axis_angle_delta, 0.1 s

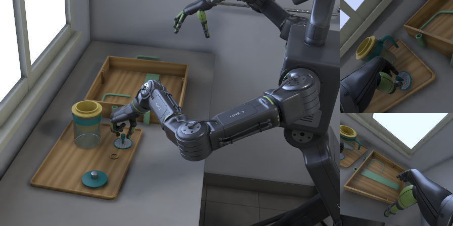R 447 -207 307, 0 0 -100, 100 0 0, 96, tips 15 -12 123, 21 106 124, 4 106 125, -13 107 122, -28 104 102. L 582 149 47, 0 0 -100, -100 -1 0, 11, tips 15 -28 125, 15 -65 126, 6 -43 74, -10 -41 66, -21 -39 60. Camera 117 1432 991, 20 -83 -53, -96 -27 6

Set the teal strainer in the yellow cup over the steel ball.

right position: 0.0 0.0 0.0; rotation: 0.37 0.27 -0.89 0.1
left position: 0.0 0.0 0.0; gripper: 0.3; thumb: 0.0 -0.6 0.0; index: 0.0 0.6 0.0; middle: 0.0 0.0 -0.1; ring: 0.0 0.0 0.0; little: 0.0 0.0 0.0
